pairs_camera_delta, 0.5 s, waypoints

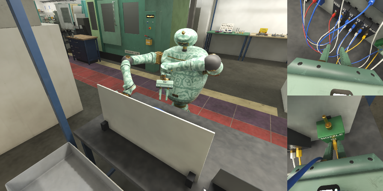R -177 130 969, -38 93 -4, -80 -30 52, 15. L 130 20 929, -12 98 -15, -98 -9 18, 31. Base. Camera 701, -1 -86 -52

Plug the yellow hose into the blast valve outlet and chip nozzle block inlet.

R: position x=+1 y=+0 z=-1 rotation rx=-0.5 ry=+0.0 rz=+0.0 grip=+16 | L: position x=+0 y=+0 z=+0 | base forward=+0 left=+0 turn_left=+0.0
